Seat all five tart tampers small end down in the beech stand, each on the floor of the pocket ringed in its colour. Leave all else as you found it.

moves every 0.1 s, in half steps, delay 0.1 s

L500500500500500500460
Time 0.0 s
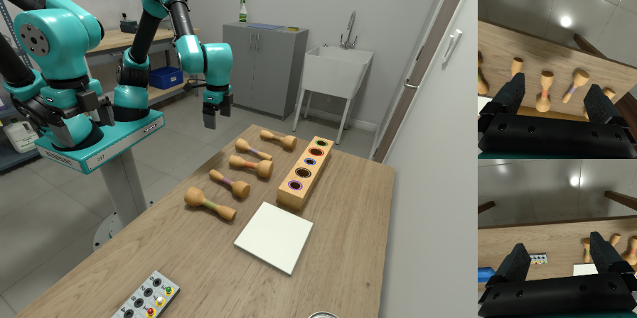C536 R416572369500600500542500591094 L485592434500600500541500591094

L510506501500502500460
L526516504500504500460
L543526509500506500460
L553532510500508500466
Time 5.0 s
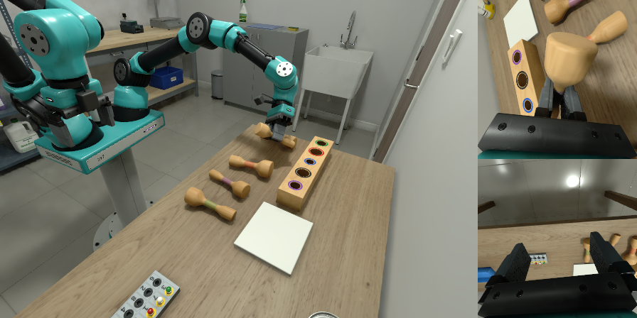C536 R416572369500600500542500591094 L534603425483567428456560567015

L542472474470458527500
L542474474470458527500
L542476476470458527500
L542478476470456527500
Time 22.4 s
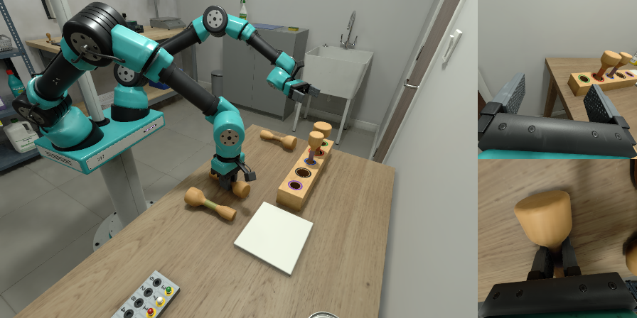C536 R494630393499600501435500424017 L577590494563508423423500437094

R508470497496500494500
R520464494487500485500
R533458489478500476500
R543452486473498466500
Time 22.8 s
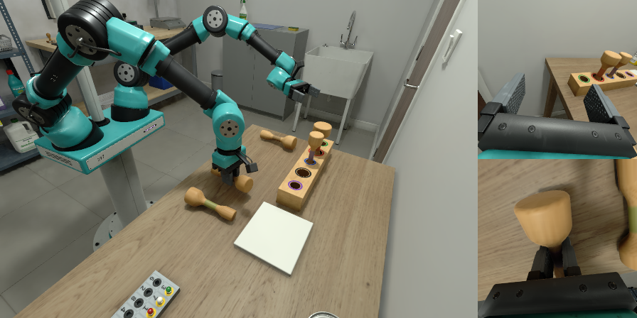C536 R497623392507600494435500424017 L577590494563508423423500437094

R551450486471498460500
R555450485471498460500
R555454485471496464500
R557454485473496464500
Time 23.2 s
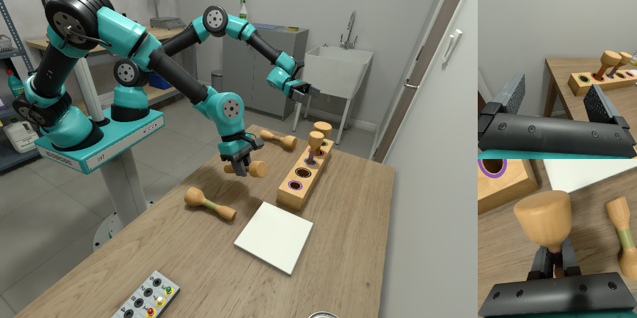C536 R508613389533591474436501423017 L577590494563508423423500437094

R559456485473498464500
R561458485473498464500
R565458483473496462500
R567460480471496460500
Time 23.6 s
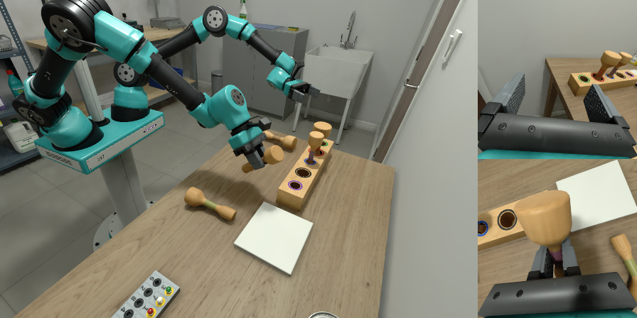C536 R521603386555572458438501422017 L577590494563508423423500437094

R569464480469498460500
R571468482467498459500
R567476480466496457500
R559486483469496458500
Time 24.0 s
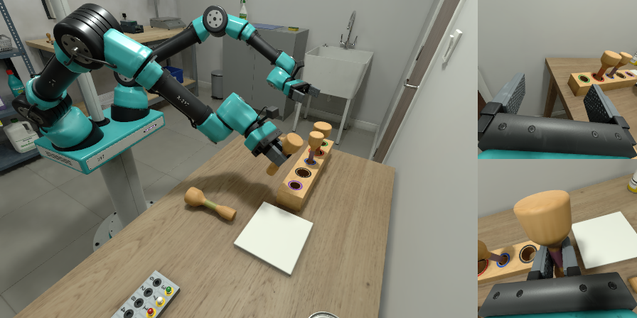C536 R536595382572542445440500420017 L577590494563508423423500437094

R551496484473496462500
R539504489477498470500
R525508492484498479500
R514506495491500489500
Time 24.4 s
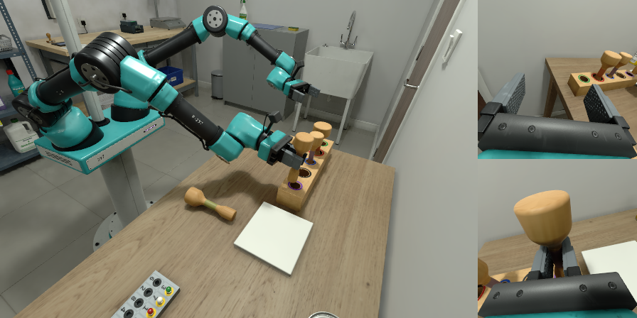C536 R546595380580513442441500419017 L577590494563508423423500437094

hold
R502500500
hold
hold
R500504502
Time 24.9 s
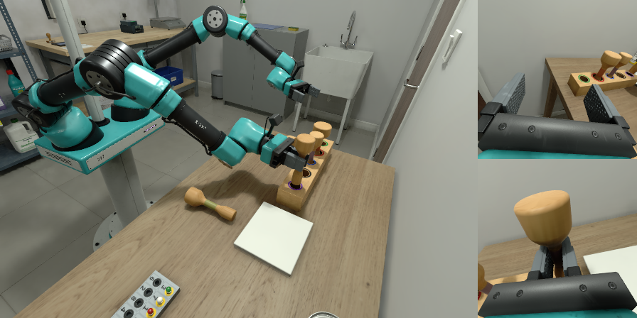C536 R547595379581509442441500419017 L577590494563508423423500437094

R500510502500500498500
R500514502
R500516500
R500520500
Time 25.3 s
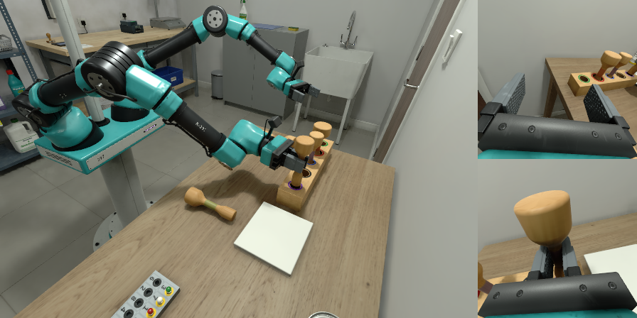C536 R547597379581508441441501419017 L577590494563508423423500437094

R500526500
R500530500
R500532500
R500532500
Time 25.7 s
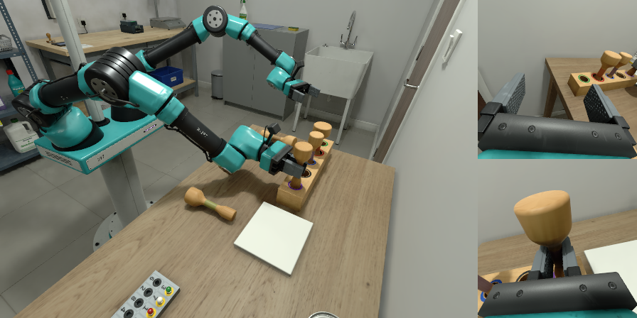C536 R547603379581508442441501419017 L577590494563508423423500437094

R500530500
R500524500
R500518500
hold
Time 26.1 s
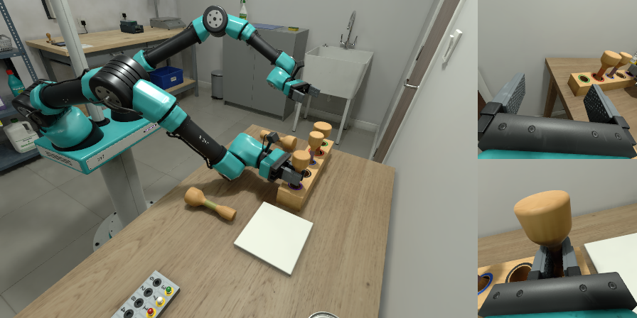C536 R547609380581508442441500419017 L577590494563508423423500437094

hold
R500504500500500500528
R500502500
R498500500
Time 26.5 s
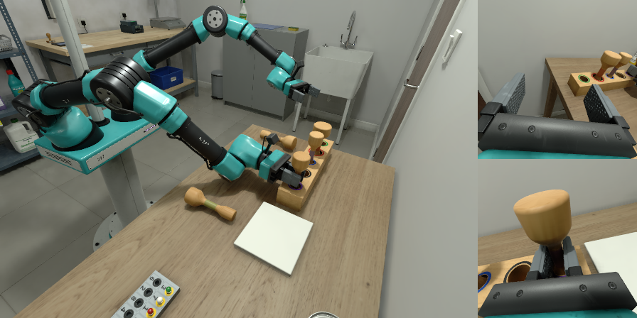C536 R547610380581508442441500419024 L577590494563508423423500437094

R494498502
R485498509
R475496518
R462496529
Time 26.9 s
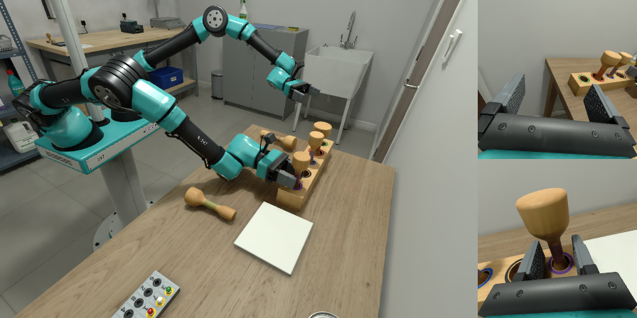C536 R544609381581508442441500419045 L577590494563508423423500437094

R453498538500502502500
R454496546505508508500
R462498553513516517500
R473500562520522526500
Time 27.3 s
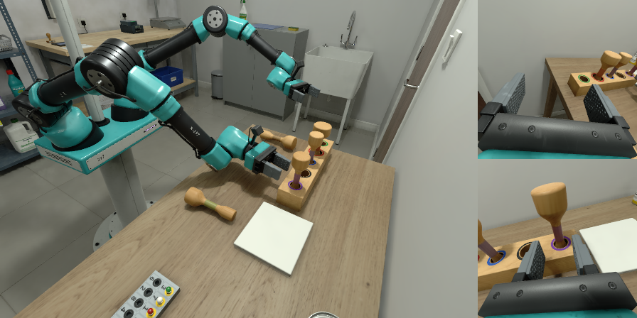C536 R535609390578513439438500421045 L577590494563508423422500437094

R481502568527526534500
R488506575533522537500
R493506583535518539500
R501506584537512537500
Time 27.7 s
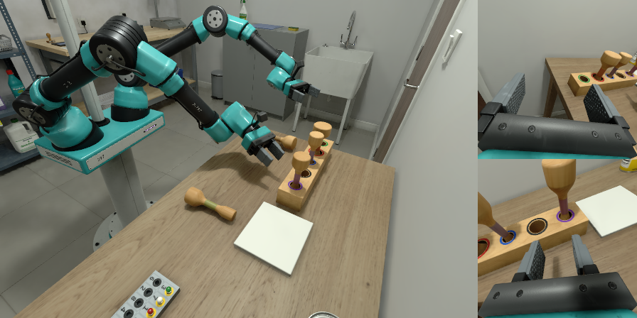C536 R531610404561543433427498432045 L577590494563508423423500437094

R505506584537506535500
R509504582537502533500
R511502581537500531500
R513504579538496529500
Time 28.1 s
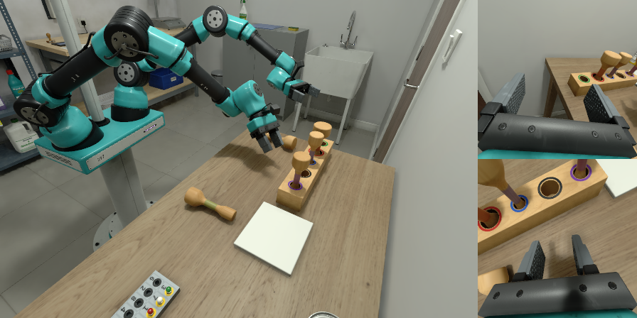C536 R532611422543573447425497434045 L577590494563508423423500437094

R515504581540494527500
R516504579540490527500
R517504581542486527500
R516502577544482524500
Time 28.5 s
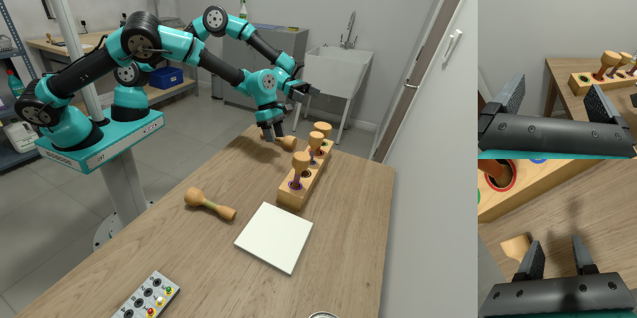C536 R536612439529592474429502430045 L577590494563508423423500437094

R518502571546480522500
R517502565546478518500
R513500555539480513500
R509500541531482510500
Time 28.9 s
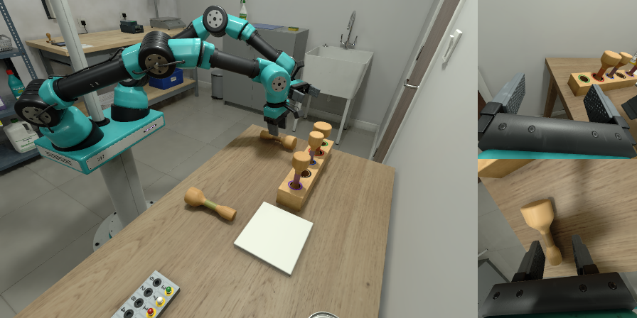C536 R540612454516598509439517423045 L577590494563508423423500437094

R506500524523488506500
R503502512514494505500
hold
hold
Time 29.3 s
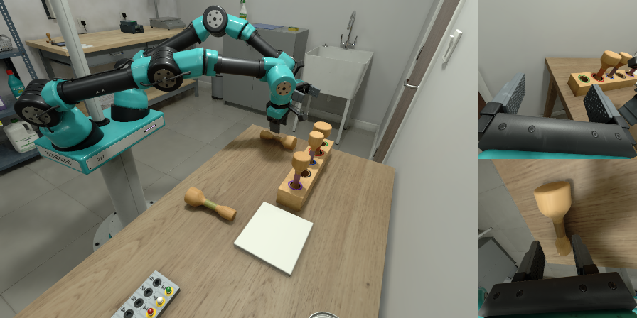C536 R541611459510596524444526421045 L577590494563508423423500437094

hold
hold
R502524502
R504546506
R507562509
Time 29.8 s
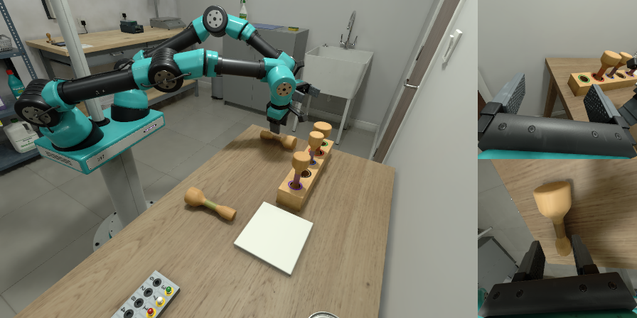C536 R541613459510596524444526421045 L577590494563508423423500437094

R507560511
R505552510
R502532506
R500516504
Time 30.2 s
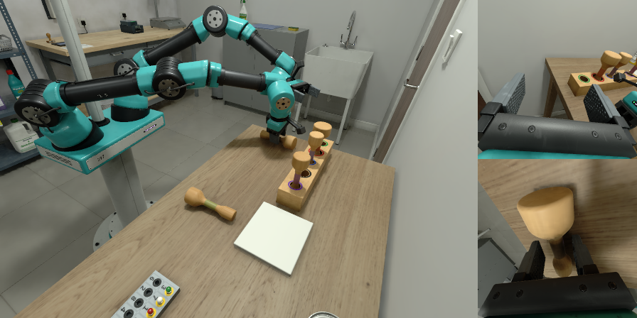C536 R542626461510597524444525421045 L577590494563508423423500437094

R500504502
hold
hold
R500500500500500500460
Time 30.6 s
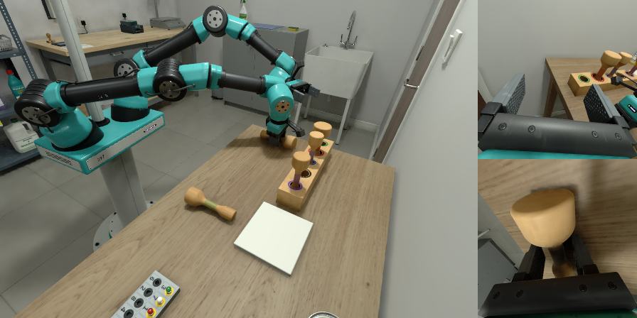C536 R542628461510597524444526421045 L577590494563508423423500437094

R500500500500500500460
R500500500500500500460
hold
hold
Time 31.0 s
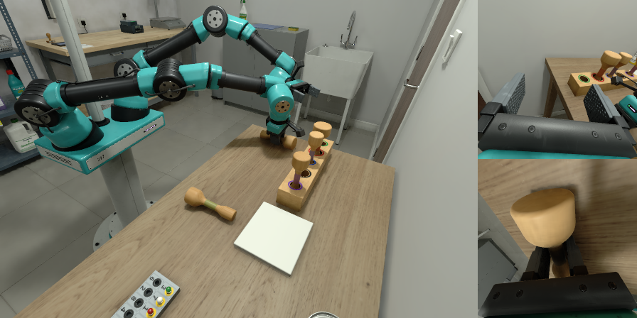C536 R542628461510597524444526421023 L577590494563508423423500437094

hold
R500498500
R500488500
R500476496498502498500
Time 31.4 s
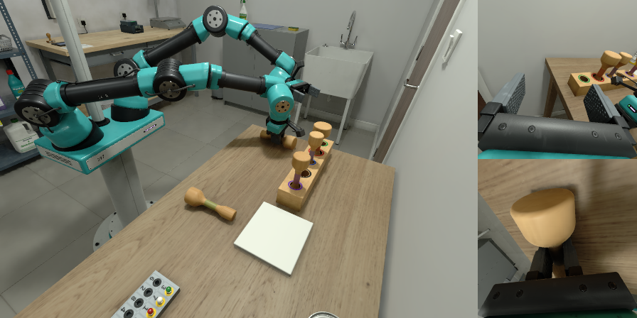C536 R542627461510597524444525421020 L577590494563508423423500437094

R499466482488506495500
R493460466475512492500
R492454448463518487500
R491450435454520482500
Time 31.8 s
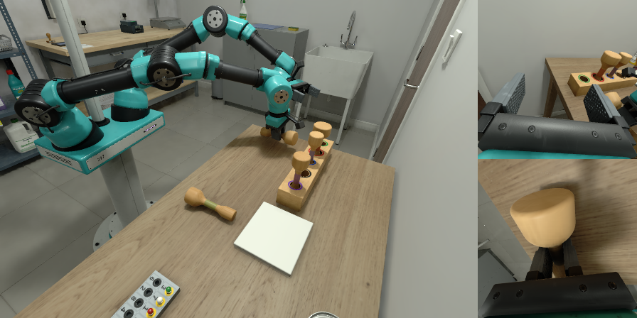C536 R541620456516598511440518422019 L577590494563508423423500437094

R490446425452520476500
R491444418452518472500
R497446412453514470500
R501450410457510469500
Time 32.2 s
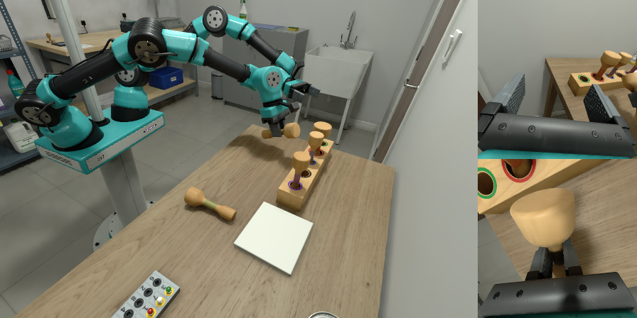C536 R540608439532591474431503428019 L577590494563508423422500437094

R507456409459506467500
R511460411459504465500
R519466412461500465500
R525470414463496463500
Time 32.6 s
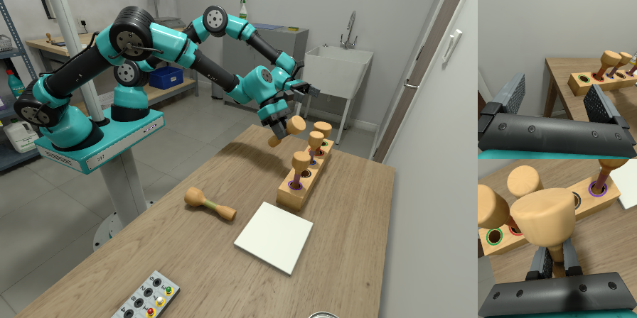C536 R541599420550568447428499431019 L577590494563508423423500437094

R531476417465492461500
R536482423465488461500
R539492433467486463500
R537500443471482466500
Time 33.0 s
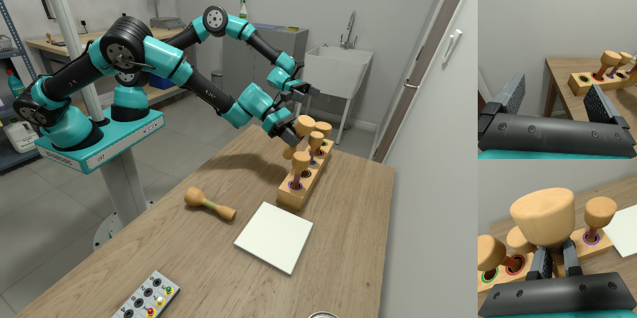C536 R548594403569537437433500426019 L577590494563508423423500437094

R533504457478482474500
R526508470484488481500
R515508485491492489500
hold
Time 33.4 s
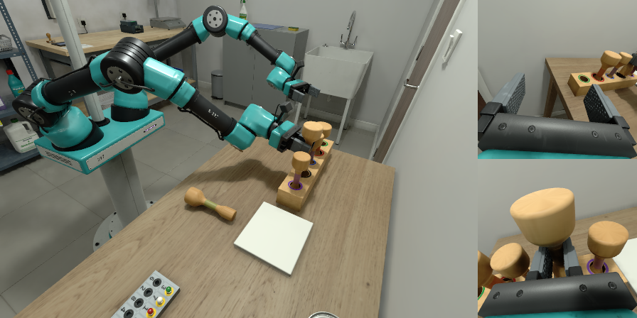C536 R554595396580515441441500419019 L577590494563508423423500437094

hold
hold
R502504500
R502508498500500498500
R502514498
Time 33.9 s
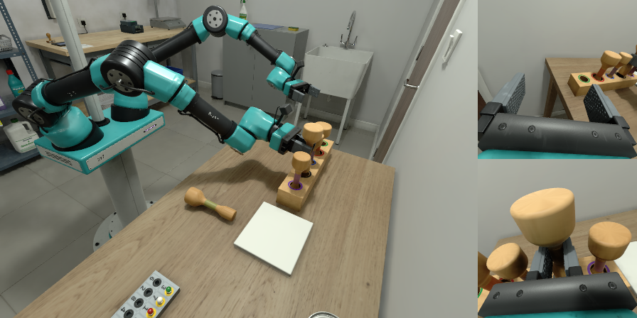C536 R555596395581513442442500419019 L577590494563508423423500437094

R500518500
R500522502
R500524500
R500530500
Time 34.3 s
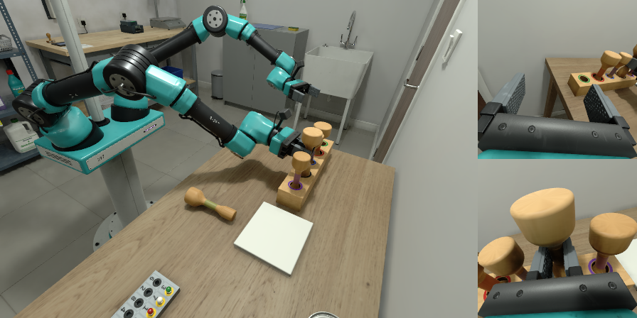C536 R555600395581513442442501419019 L577590494563508423423500437094

R500532500
R500532500
R500528498
R500524498
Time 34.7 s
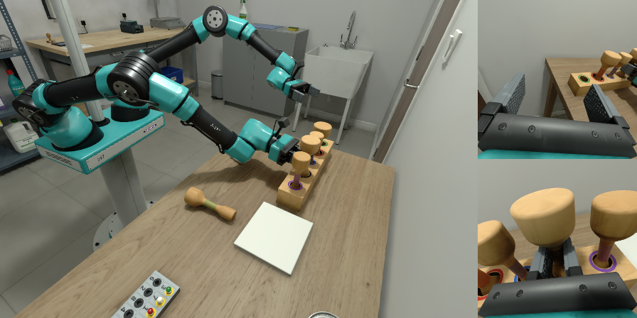C536 R555606395581513442442501419019 L577590494563508423423500437094

R500518500
R500510500
hold
R500506500
hold
R500506500500500500540 L500500500500500500460
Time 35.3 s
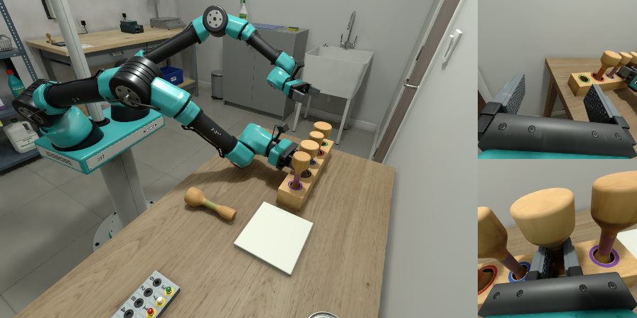C536 R555610395581513442442501419019 L577590494563508423423500437094

R500504500500500500540 L500500500500500500460
R500500500500500500540 L500500500500500500460
R498496502500500500540 L500500500500500500463
R496498504500500500540 L498500498500500498500
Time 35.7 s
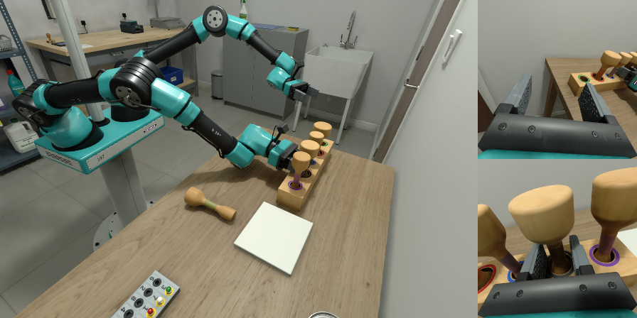C536 R555610395581513442442500419042 L577590494563508423423500437070

R485496509500500500540 L489502485507508493500
R473496518500500500533 L475504468515518487500
R460494529 L464506451523526482500
R449492534 L453510438528532478500
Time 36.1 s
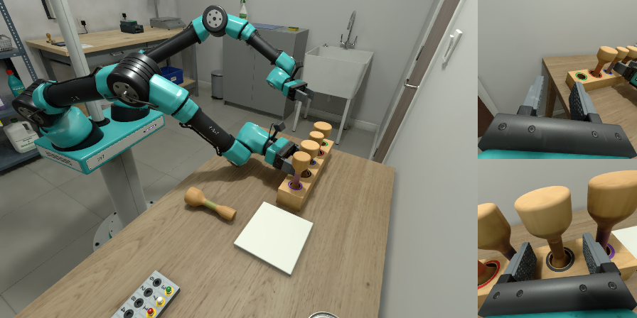C536 R552609397581513442442501419078 L575590490559509419419507442042

R438488525500502500500 L444508428530534475500
R433486514500506500500 L439510423530534475500
R428484498500510500500 L435512417532534475500
R423482486500514500500 L433514413532534475500
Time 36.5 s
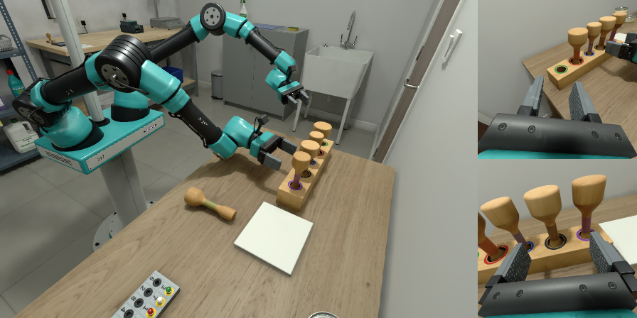C536 R539607402580513441440501420093 L563592475540519410411533467042

R416480475500514500500 L430514409530534477500
R411478467500514500500 L428514410530536477500
R410478459500514500500 L429514412530534475500
R408476453500514500500 L429514412532534475500
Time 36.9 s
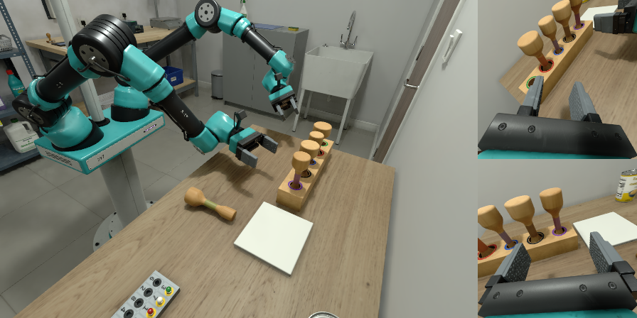C536 R521603398574512434433501426093 L548595456521535409415552500042

R407476445500516500500 L428516410532534475500
R407474441500516500500 L431516411530534475500
R407476437500514502500 L431516411530534475500
R406474435500514502500 L433514413532534475500
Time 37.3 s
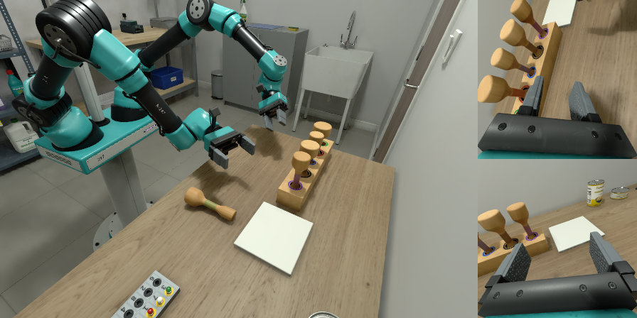C536 R501598387567512426426501433093 L533599437507553415430563534042

R410476433500514500500 L433514415532534477500
R410476431500514500500 L433516415530534477500
R410476429500514500500 L433518413530534475500
R412474431500514500500 L435516413530534475500
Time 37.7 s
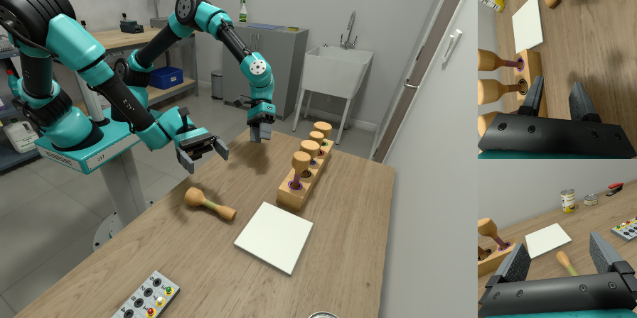C536 R481592373559513420420500440093 L518602418498571430455562564042

R414474431500514500500 L435516415530534475500
R414474431500514500500 L435516417530534475500
R414476429500514500500 L437516417530534475500
R414476429500514500500 L439516417530534475500
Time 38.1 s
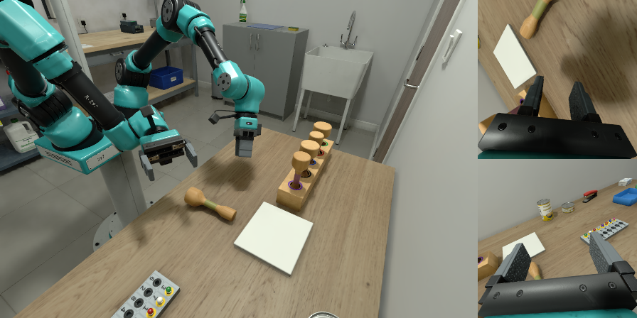C536 R462587358551513415414501449093 L504606400496586448485550585042

R418478430500514500500 L441516421530534475500
R420478432500514500500 L444514426530534473500
R425478438500514500500 L453512436530534475500
R429478440500514500500 L457512441530532475500
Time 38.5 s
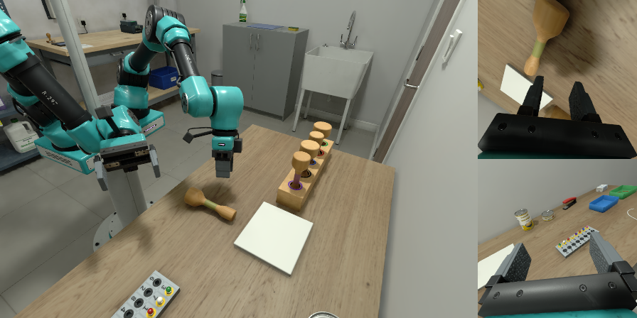C536 R444582343542513410409501458093 L492609383503595470516529594042

R435482445500514500500 L464512451526530478500
R442484451500514500500 L471508460523526482500
R453486460500512500500 L484504475515518487500
R461490467500510500500 L491504485509510491500
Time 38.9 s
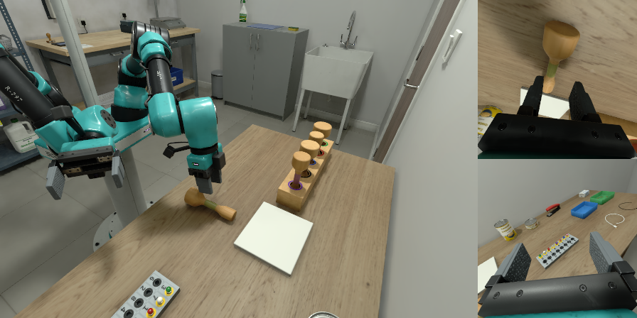C536 R430578331533513406406501467093 L484611372513598488540506592042

R474492478500506500500 L496500494504504496500
R485498487500504500500
R494498495
hold
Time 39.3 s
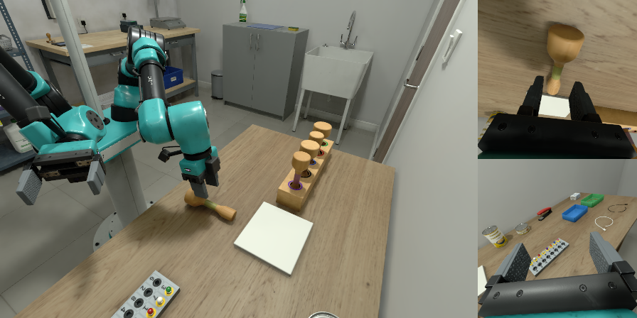C536 R424576326528513405404501472093 L483611370517598491544500590042

hold
hold
L504522498
L508546495
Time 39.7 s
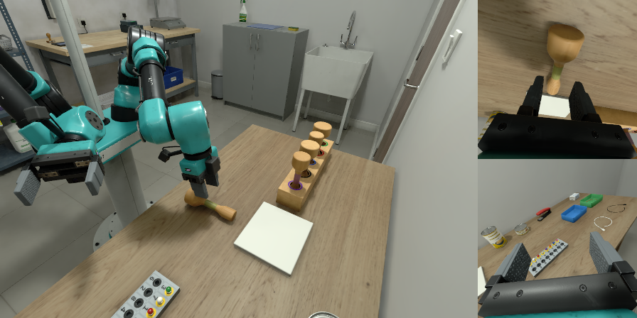C536 R423576325527513405404501472093 L483611370517598491544500590042

L508562495
L508560495
L506550498
L504532498
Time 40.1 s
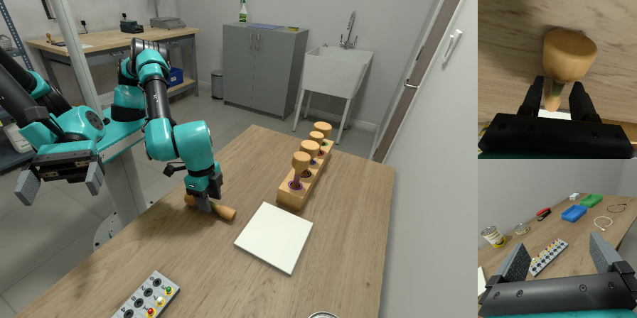C536 R423576325527513405404501472093 L484624369517598491544500590042

L502516498
L502506500
hold
hold
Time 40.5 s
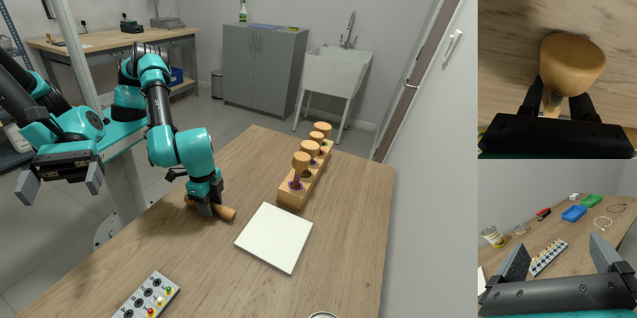C536 R423576325527513405404501472093 L485627369517598491544500590042

L500500500500500500460
L500500500500500500460
L500500500500500500460
hold
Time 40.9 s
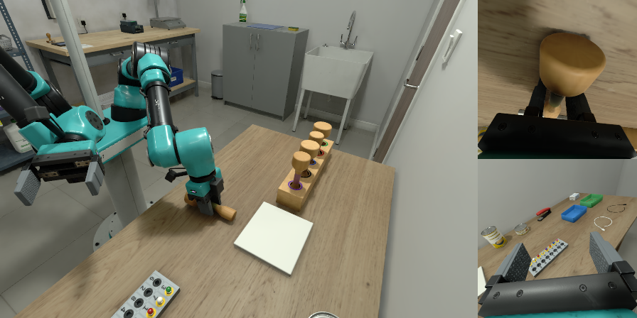C536 R423576325527513405404501472093 L485627369517598491544500590027

hold
hold
L500498500
L500488500
L502476502498498500500
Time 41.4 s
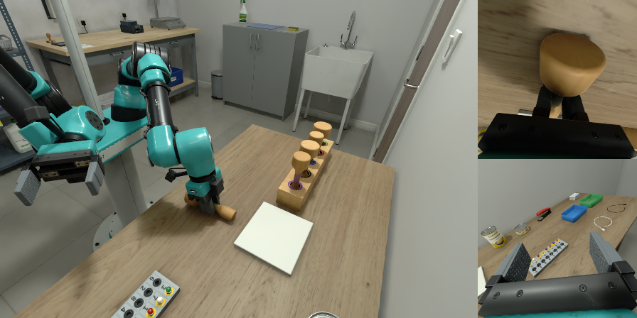C536 R423576325527513405404501472093 L485627369517598491544500590019

L513468515495490508500
L525466532489480517500
L538464549482472526500
L549460560476464530500
